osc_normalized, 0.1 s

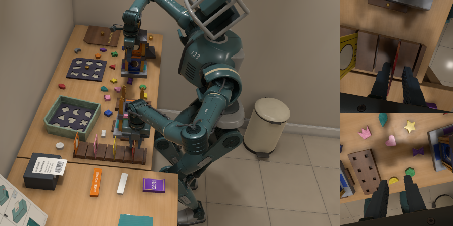R 368 -188 216, -1 -1 -100, -18 -98 1, 26. L 368 257 76, 0 0 -100, -98 18 0, 21. Base. Camera 509 1291 1223, -19 -72 -67, -98 15 12

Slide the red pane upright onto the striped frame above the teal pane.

[0.000, 0.000, 0.000, 0.000, 0.000, 0.000, 0.53, 0.000, 0.000, 0.000, 0.000, 0.000, 0.000, 1.00, 0.000, 0.000, 0.000]
